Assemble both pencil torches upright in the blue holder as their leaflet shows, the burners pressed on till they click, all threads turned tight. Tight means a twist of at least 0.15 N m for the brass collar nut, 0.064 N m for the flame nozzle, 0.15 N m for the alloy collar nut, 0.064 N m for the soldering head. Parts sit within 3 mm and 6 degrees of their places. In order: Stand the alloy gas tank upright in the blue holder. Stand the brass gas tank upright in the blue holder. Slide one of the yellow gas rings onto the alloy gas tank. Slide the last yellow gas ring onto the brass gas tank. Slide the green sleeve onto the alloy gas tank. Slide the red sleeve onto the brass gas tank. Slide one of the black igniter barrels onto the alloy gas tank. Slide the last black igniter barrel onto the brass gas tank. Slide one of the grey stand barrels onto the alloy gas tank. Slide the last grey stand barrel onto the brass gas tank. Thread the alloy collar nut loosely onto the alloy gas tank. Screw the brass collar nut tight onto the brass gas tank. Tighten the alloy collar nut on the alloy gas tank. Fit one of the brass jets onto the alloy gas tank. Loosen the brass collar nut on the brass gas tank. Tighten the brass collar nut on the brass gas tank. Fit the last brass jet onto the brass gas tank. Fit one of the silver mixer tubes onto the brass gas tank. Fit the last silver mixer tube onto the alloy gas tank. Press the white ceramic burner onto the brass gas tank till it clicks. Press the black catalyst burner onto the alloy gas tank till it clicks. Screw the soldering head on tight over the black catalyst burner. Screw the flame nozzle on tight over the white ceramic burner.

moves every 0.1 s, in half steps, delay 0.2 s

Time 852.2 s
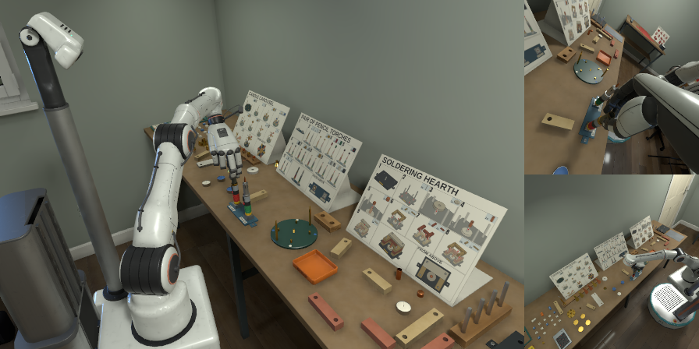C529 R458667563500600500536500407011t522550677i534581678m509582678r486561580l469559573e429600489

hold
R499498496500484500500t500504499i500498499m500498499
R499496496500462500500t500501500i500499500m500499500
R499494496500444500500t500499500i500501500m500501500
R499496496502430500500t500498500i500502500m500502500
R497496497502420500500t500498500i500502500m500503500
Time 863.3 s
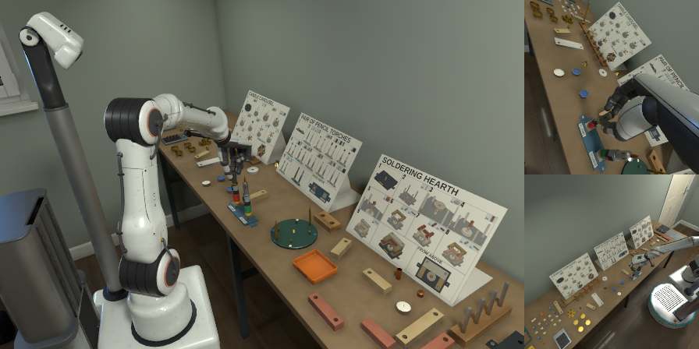C529 R458667563501600499532501595025t521543677i534589678m509590678r486557594l470555584e425565437

R501498498500462502500
R501500498500460502500
R501500498500456502500
R500498500500454502500
R500498500500452502500
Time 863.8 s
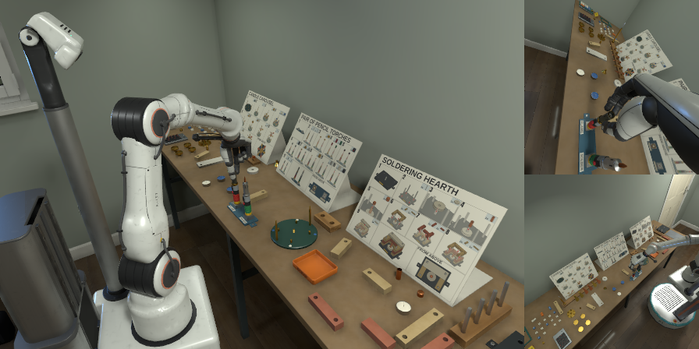C529 R458667563501600499493501600025t521543677i534589678m509590678r486557594l470555584e429566440

R500498498500444502500
R500500498500434502500
R500500498499426502500
R500500498499418502500
R500500500499410502500
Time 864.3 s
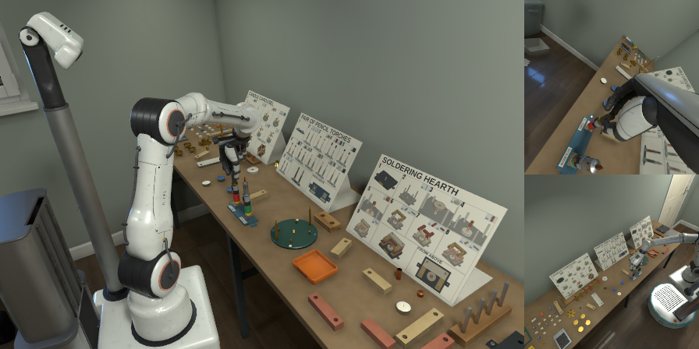C529 R458667563502600500440501580025t521543677i534589678m509590678r486557594l470555584e436571451

R500500500497410503500
R500500498495424503500
R500500498496444501500
R500500498496466501500
hold
